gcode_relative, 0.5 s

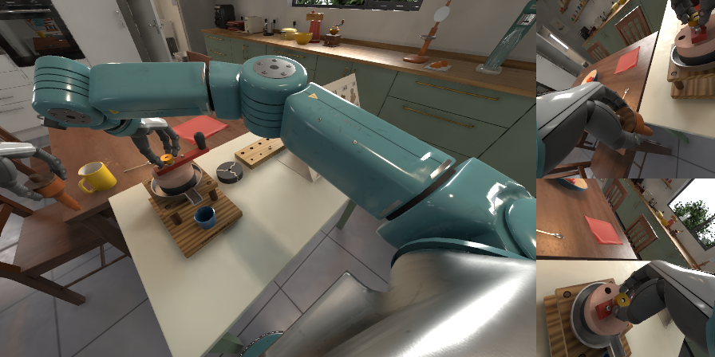R 614 -44 203, 0 0 -100, 68 -73 0, 28, tips 15 26 124, 21 68 126, 4 69 125. L 681 197 193, 0 0 -100, -82 57 0, 46, tips 15 -14 124, 21 -74 125, 4 -76 125. Base. Camera 163 -47 493, 57 -41 -71, -59 -81 0

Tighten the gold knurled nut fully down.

T1 G91 G1 X-3.0 Y0.8 Z-0.1 A0.5 B0.0 C59.9 S24.2
T1 M100 (thumb) -0.2 3.4 -0.1
T1 M100 (index) -0.1 -0.8 0.3
T1 M100 (middle) 0.0 -4.8 0.0
T2 G91 G1 X0.0 Y0.0 Z0.0 A0.0 B0.0 C0.0 S30.9
